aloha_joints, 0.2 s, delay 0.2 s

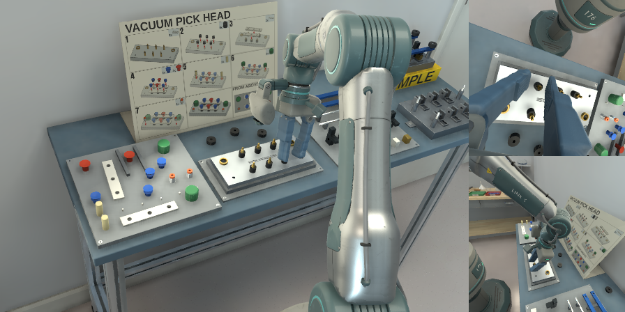R joints 26 37 90 3 76 -26, 488 -213 48, -33 22 -92, 7 98 21, 30. Torso joints 104. Camera -151 403 824, 60 -44 -67, -51 -86 11
[0.461, 0.640, 1.571, 0.053, 1.331, -0.452, 0.33, 0.104]

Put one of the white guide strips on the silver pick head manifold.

[0.424, 0.526, 1.653, 0.185, 1.327, -0.182, 0.33, 0.104]
